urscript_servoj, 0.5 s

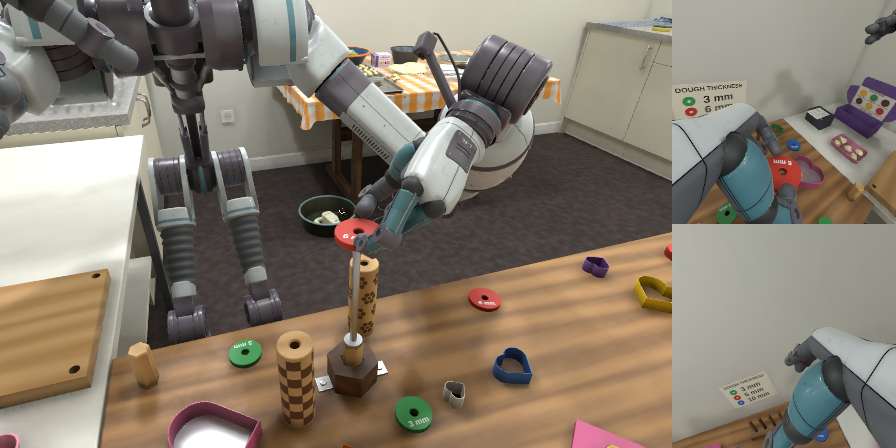R joints 90 35 -25 134 48 -102 101, 652 -79 467, 35 69 -63, 90 -43 4, 119, tips 21 -14 152, 30 130 154, 6 130 155. L joints 61 39 -6 118 83 -88 35, 636 168 264, -26 -62 -74, -92 39 0, 29, tips 25 -25 134, 25 -92 136, 9 -55 78. Torso joints 409. Camera 1022 5 539, -80 28 -54, 32 95 1
servoj([1.5743, 0.6103, -0.4305, 2.3447, 0.8314, -1.7751, 1.7675]) # right
rq_move(0) # right
set_thumb([0.021, -0.014, 0.152]) # right
set_index([0.030, 0.130, 0.154]) # right
set_middle([0.006, 0.130, 0.155]) # right
servoj([1.0681, 0.6773, -0.1089, 2.0569, 1.4569, -1.5272, 0.6054]) # left
rq_move(193) # left
set_thumb([0.025, -0.025, 0.134]) # left
set_index([0.025, -0.092, 0.136]) # left
set_middle([0.009, -0.055, 0.078]) # left
set_torso([0.409])

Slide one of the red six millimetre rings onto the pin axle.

servoj([1.0429, 0.6767, -0.1075, 2.0585, 1.4482, -1.5135, 0.5886]) # left
rq_move(225) # left
set_thumb([0.025, -0.038, 0.130]) # left
set_index([0.026, -0.079, 0.132]) # left
